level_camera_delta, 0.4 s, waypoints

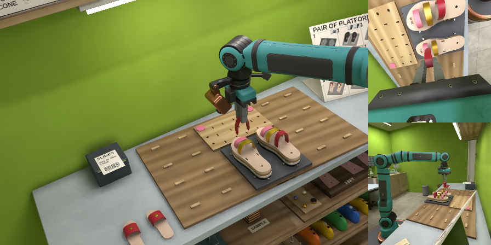R 85 741 1024, 0 100 1, 42 0 -91, 17. Camera 1746, -8 58 81, 99 13 0

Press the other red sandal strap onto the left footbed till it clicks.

R522551448500500500483
